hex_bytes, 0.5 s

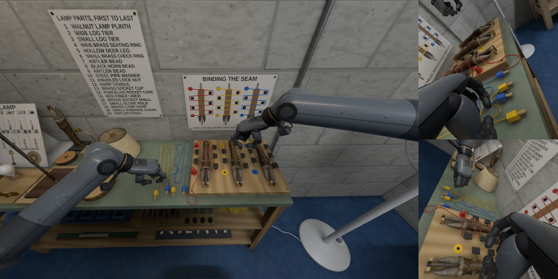R 134 363 394, 0 100 0, -89 0 45, 4, tips 17 32 108, 25 60 109, 6 44 75, -13 40 67. L -225 498 326, -1 100 5, -91 1 -40, 4, tips 17 -32 108, 25 -61 109, 6 -44 75, -13 -40 67. Base. Head 0 40. Camera 1286, 0 64 77, 100 0 0

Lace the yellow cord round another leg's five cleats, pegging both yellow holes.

800800800800800800F5F8008008008008008008008008008008008008128069108017FD81DF61800800800800800800800800800800800800800800800800800
